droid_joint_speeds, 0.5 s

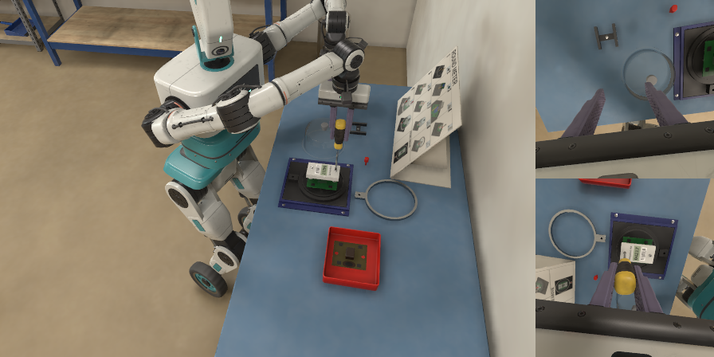R joints 120 -2 -95 61 -61 99 -47, 466 44 236, 0 0 -100, -94 -35 0, 29. L joints 125 67 -97 126 -63 102 -96, 320 270 181, 0 0 -100, 38 -92 0, 73. Torso joints 323. Base. Camera 829 -788 1057, -40 53 -75, 82 56 -5

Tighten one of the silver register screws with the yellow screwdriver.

[0.17, -0.03, -0.28, 0.01, 0.28, -0.15, 2.09, 1.00, 0.00, 0.00, 0.00, 0.00, 0.00, 0.00, 0.00, 0.43, -0.001, 0.000, 0.000, 0.000]
